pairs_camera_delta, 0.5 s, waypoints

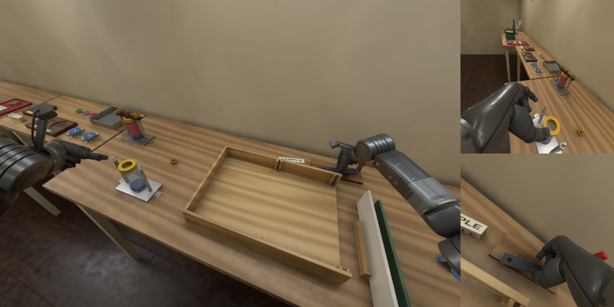R 451 60 737, 0 75 66, 34 -62 71, 1, tips 14 35 123, 17 58 124, 7 44 67, -10 40 59, -21 40 53. L -396 -1 517, 31 11 94, 90 28 -33, 40, tips 15 -8 124, 15 -84 125, 6 -43 74, -10 -40 66, -21 -39 59. Base. Head 7 41. Camera 578, 0 -75 -66

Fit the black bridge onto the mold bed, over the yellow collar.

R: position x=-80 y=-51 z=-32 rotation rx=+0.1 ry=+0.0 rz=+0.0 grip=-1 thumb thumb_x=+4 thumb_y=+20 thumb_z=-7 index index_x=+2 index_y=-13 index_z=-4 middle middle_x=+0 middle_y=+0 middle_z=-3 ring ring_x=+0 ring_y=+1 ring_z=-3 little little_x=+0 little_y=+1 little_z=-2 | L: position x=+0 y=+0 z=+0 grip=+1 thumb thumb_x=+0 thumb_y=+0 thumb_z=+0 index index_x=+0 index_y=+0 index_z=+0 middle middle_x=+0 middle_y=+0 middle_z=+0 ring ring_x=+0 ring_y=+0 ring_z=+0 little little_x=+0 little_y=+0 little_z=+0 | base forward=+0 left=+0 turn_left=+0.0
